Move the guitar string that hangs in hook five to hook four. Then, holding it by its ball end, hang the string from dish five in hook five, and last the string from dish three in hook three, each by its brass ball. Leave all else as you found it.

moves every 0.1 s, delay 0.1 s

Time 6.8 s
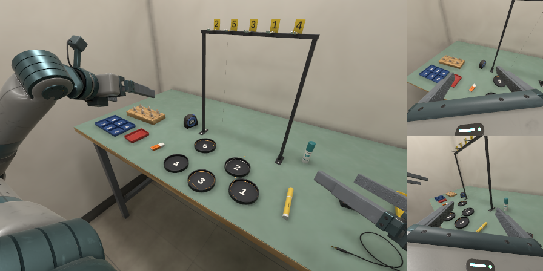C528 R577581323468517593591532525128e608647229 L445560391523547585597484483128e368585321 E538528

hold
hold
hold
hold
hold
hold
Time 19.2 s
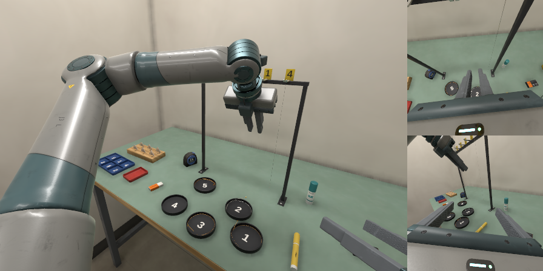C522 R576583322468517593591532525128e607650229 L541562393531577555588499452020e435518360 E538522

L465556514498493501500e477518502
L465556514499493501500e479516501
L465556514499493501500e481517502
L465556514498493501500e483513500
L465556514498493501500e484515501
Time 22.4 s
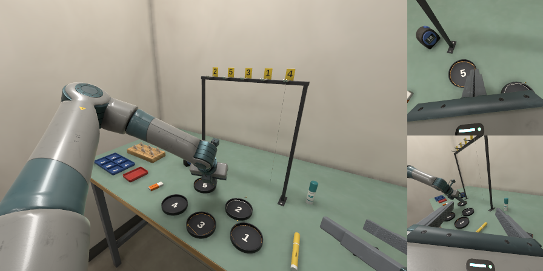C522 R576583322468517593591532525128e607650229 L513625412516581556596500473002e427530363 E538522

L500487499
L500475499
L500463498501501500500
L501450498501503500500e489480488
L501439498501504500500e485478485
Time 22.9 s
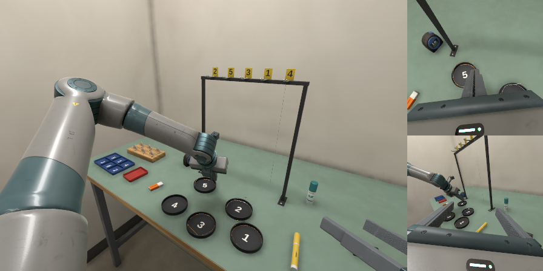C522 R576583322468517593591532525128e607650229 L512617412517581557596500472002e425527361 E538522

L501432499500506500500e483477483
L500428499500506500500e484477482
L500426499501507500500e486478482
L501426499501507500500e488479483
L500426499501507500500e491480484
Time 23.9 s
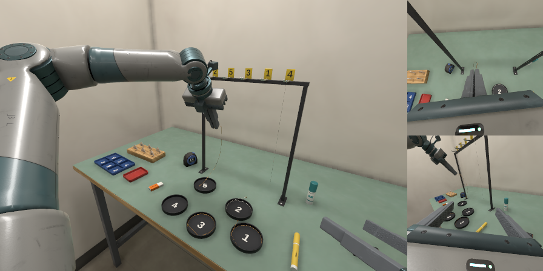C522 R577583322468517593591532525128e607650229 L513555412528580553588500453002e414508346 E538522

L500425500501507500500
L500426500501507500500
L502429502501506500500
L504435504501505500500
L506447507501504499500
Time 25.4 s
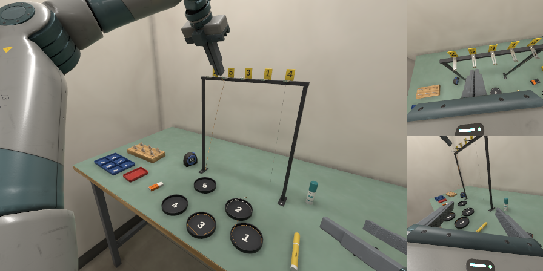C522 R576583322468517593591532525128e607650229 L516514418536579550582500443002e427495341 E538522

hold
hold
hold
hold
hold
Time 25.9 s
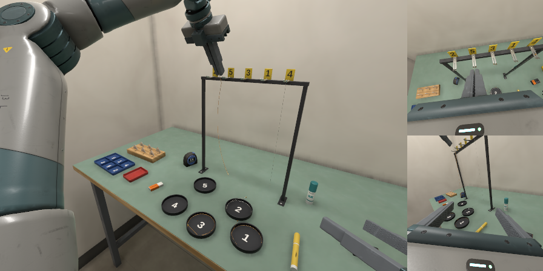C522 R577583322468517593591532525128e607650229 L516514418535579550582500443002e427495341 E538522

hold
hold
hold
hold
hold
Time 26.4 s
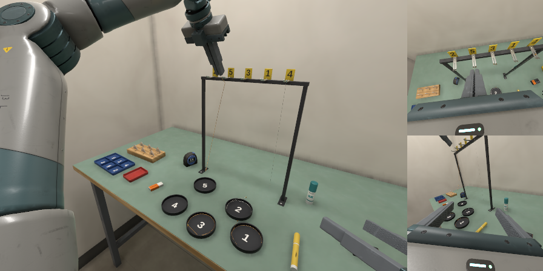C522 R577583322468517593591532525128e607650229 L516514418535579550582500443002e427495341 E538522

hold
hold
hold
hold
hold
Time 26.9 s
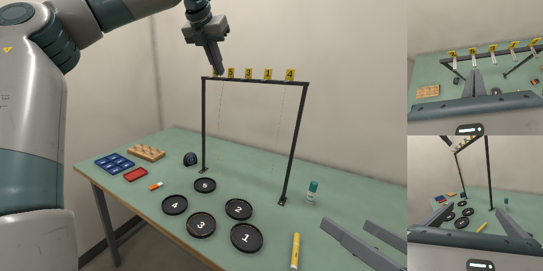C522 R577583322468517593591532525128e607650229 L516514418535579550582500443002e427495341 E538522

hold
hold
hold
hold
hold
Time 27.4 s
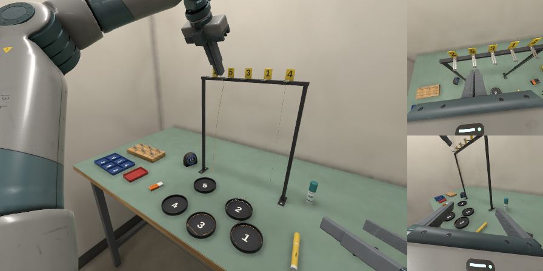C522 R577583322468517593591532525128e607650229 L516514418535579550582500443002e427495341 E538522

hold
hold
hold
hold
hold
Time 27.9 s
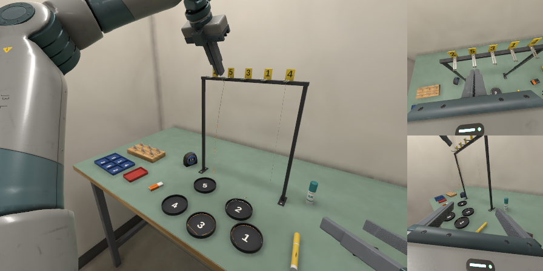C522 R577583322468517593591532525128e607650229 L516514418535579550582500443002e427495341 E538522

hold
hold
hold
hold
hold
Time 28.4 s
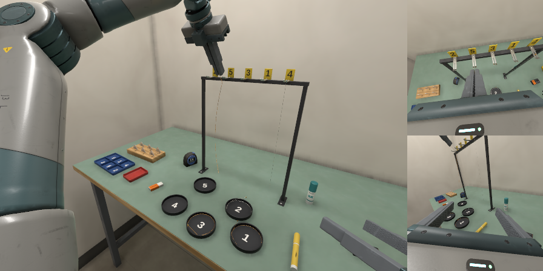C522 R577583322468517593591532525128e607650229 L516514418535579550582500443002e427495341 E538522

hold
hold
hold
hold
hold
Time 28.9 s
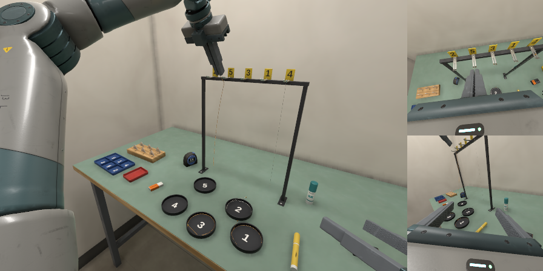C522 R577583322468517593591532525128e607650229 L516514418535579550582500443002e427495341 E538522

hold
hold
hold
hold
hold
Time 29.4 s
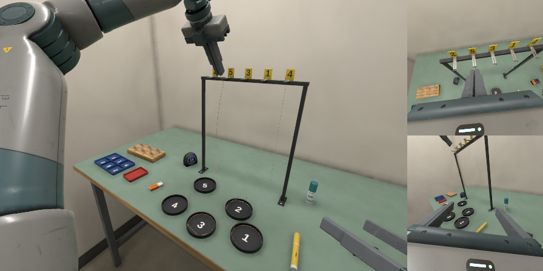C522 R577583322468517593591532525128e607650229 L516514418535579550582500443002e427495341 E538522

hold
hold
hold
hold
hold
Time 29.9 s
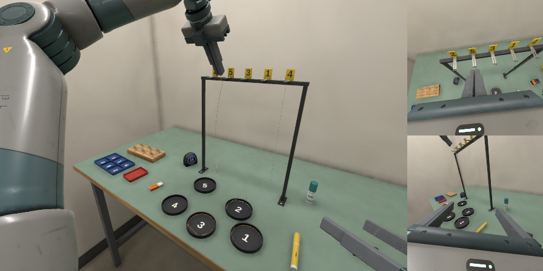C522 R577583322468517593591532525128e607650229 L516514418535579550582500443002e427495341 E538522

hold
hold
hold
hold
hold
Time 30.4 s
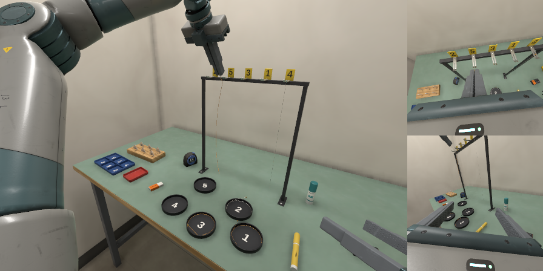C522 R577583322468517593591532525128e607650229 L516514418535579550582500443002e427495341 E538522

hold
hold
hold
hold
hold
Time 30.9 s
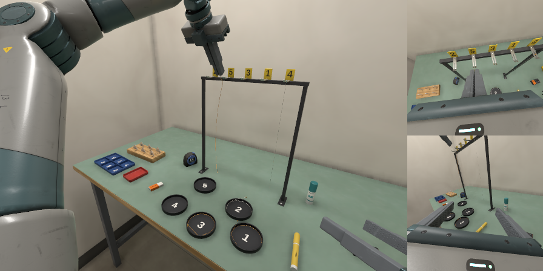C522 R577583322468517593591532525128e607650229 L516514418535579550582500443002e427495341 E538522

hold
hold
hold
hold
hold
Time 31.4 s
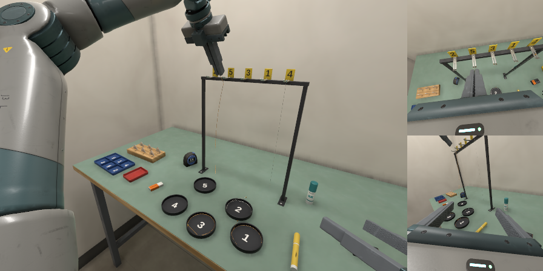C522 R577583322468517593591532525128e607650229 L516514418535579550582500443002e427495341 E538522

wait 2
L500498498500500500490
hold
L500498499
L503499502
L505500505500501501500
L509500509
L511500512
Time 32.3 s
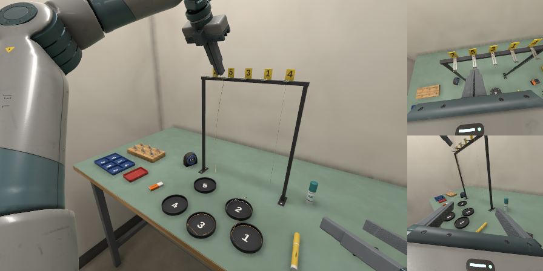C522 R577583322468517593591532525128e607650229 L517514419535579550582500442002e429495342 E538522

L512500514501500500500
L512500515
L510501513
L509502511
L507503508
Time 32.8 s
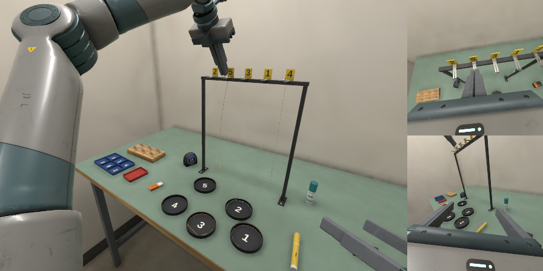C522 R576583322468517593591532525128e607650229 L522515426535579550581500442002e436495345 E538522

L505503505
hold
hold
hold
hold
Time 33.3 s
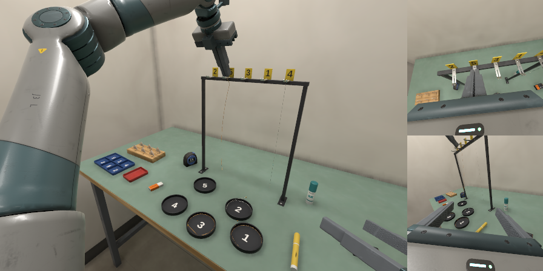C522 R576583322468517593591532525128e607650229 L523516428535579550581500442002e437496345 E538522

L500499498500500500511
hold
hold
L500497498
L499495497
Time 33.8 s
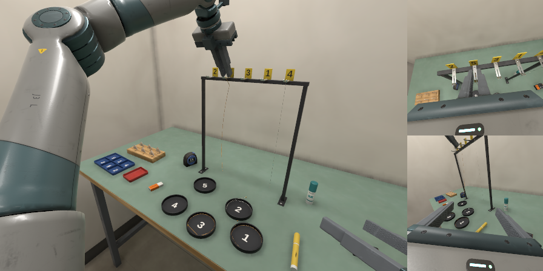C522 R576583322468517593591532525128e607650229 L523516428535579550581500442013e437496345 E538522

L497492494
L494489489500500500506
L489488482
L484489475
L482492474
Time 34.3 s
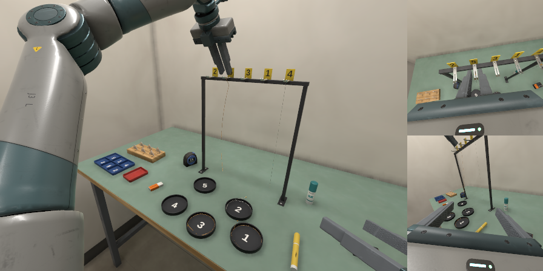C522 R576583322468517593591532525128e607650229 L521513424535579550582500442019e433495343 E538522

L484495477
L490497484
hold
hold
hold
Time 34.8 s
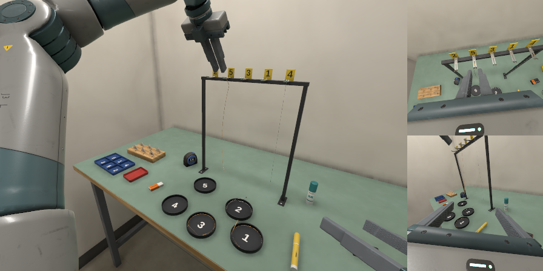C522 R577583322468517593591532525128e607650229 L516512418535579550582500442019e428494341 E538522

hold
L500499497
L499503495500498499500
L497509492499495499500
L494520486499491499500
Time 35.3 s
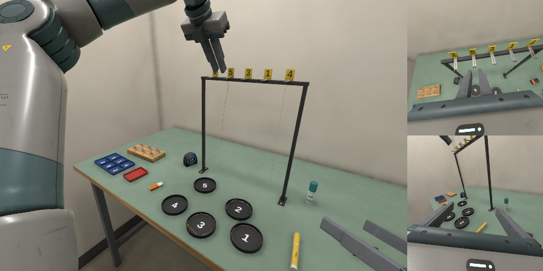C522 R576583322468517593591532525128e607650229 L516513417535579551583500444019e426495341 E538522

L492530480498487499500
L489541473497483498500
L487547469496479498503
L486552466496477497500e485504495
L486553466496477498500
